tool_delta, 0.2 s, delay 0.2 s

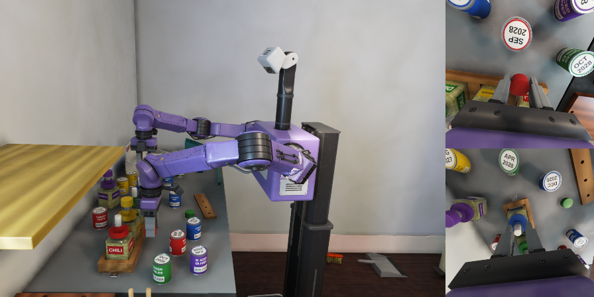R -304 425 1245, -1 100 0, 100 1 -6, 27. L -210 532 935, 0 100 0, 1 0 -100, 39. Base. Camera 627, 1 26 97, 100 -4 0

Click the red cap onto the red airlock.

R583533497498500500500 L472512404500500500490 B500500500
